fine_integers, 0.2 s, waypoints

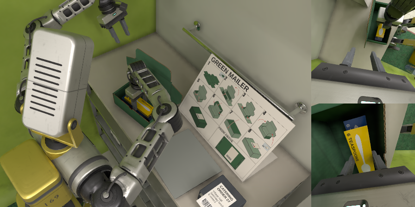R 431 129 52, 0 0 -100, -100 -7 0, 51. L 498 309 279, 15 -33 -93, -99 -7 -14, 46. Base. Camera -44 -507 1036, 42 47 -78, 74 -67 0
43127,12886,5249,22978,-21403,19,5097,49789,30907,27912,21415,-20428,5201,4613,0,0,0

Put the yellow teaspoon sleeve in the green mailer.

43116,12892,4753,23040,-21352,15,4658,49772,30909,27913,21414,-20426,5204,4613,0,2,-1
